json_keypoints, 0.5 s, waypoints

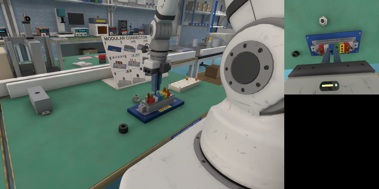R 440 -175 97, 1 0 -100, 1 -100 0, 11. Base. Camera 26 275 346, 67 -61 -42, -66 -75 4
{"arm": {"points": [438.3, -174.5, 216.5, 439.4, -159.6, 96.4, 439.7, -190.4, 96.6]}, "base": [0.0, 0.0, 0.000]}

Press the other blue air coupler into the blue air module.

{"arm": {"points": [439.3, -174.7, 206.5, 439.5, -165.0, 86.5, 439.6, -185.0, 86.5]}, "base": [-0.1, 0.0, 0.000]}
